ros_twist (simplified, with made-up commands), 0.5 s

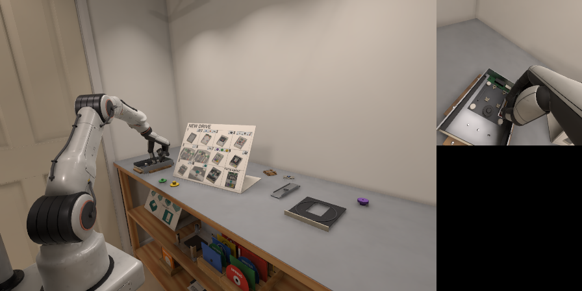R 715 402 46, -6 12 -99, 96 -25 -8, 8, tips 21 46 177, 22 87 178, 9 62 106, -14 57 94, -30 56 85. Base. Camera -138 -609 419, 81 54 -23, 54 -84 -7

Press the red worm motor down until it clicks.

twist: {linear: {x: 0.002, y: 0.002, z: 0.035}, angular: {x: 0.00, y: 0.00, z: 0.00}}
gripper: {position: 0.007}
thumb: {thumb_x: 0.001, thumb_y: -0.002, thumb_z: -0.003}
index: {index_x: 0.000, index_y: 0.000, index_z: 0.000}
middle: {middle_x: 0.000, middle_y: 0.000, middle_z: 0.000}
ring: {ring_x: 0.000, ring_y: 0.000, ring_z: 0.000}
little: {little_x: 0.000, little_y: 0.000, little_z: 0.000}
cmd_vel: {linear: {x: 0.000, y: 0.000}, angular: {z: 0.000}}
